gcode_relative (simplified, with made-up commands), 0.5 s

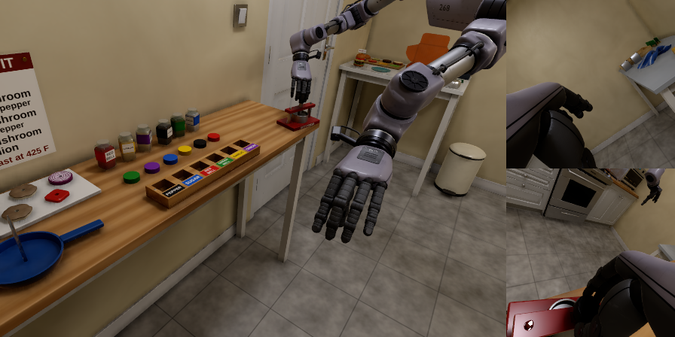R 334 -381 980, -1 -1 -100, 39 92 -1, 32, tips 14 23 125, 23 70 126, 5 70 126, -13 70 122, -33 71 110. L 807 375 1061, 40 28 -88, -76 -44 -48, 96, tips 15 12 123, 26 -105 124, 5 -106 125, -16 -106 122, -40 -102 103. Base. Camera 1117 652 1383, -42 -75 -51, -89 45 8

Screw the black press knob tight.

T1 G91 G1 X0.9 Y1.5 Z-0.1 A0.2 B-0.4 C-48.3 S16.0
T1 M100 (thumb) 1.6 11.6 -4.5
T1 M100 (index) -0.4 -4.4 -2.5
T1 M100 (middle) 0.0 0.8 -1.9
T1 M100 (ring) 0.1 -1.7 0.0
T1 M100 (little) 0.4 -2.0 0.0
